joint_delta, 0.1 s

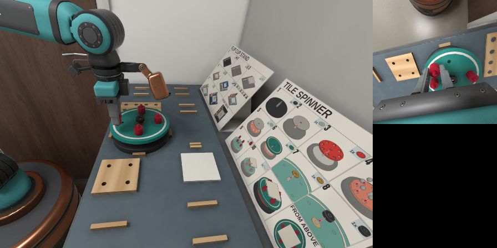R joints 31 -1 99 -1 82 -11, 561 -304 123, 0 -1 -100, 34 94 -1, 25. Base. Camera 526 -763 422, 41 69 -59, 88 -46 7

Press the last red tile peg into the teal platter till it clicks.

R464499513505489536475 B500500500
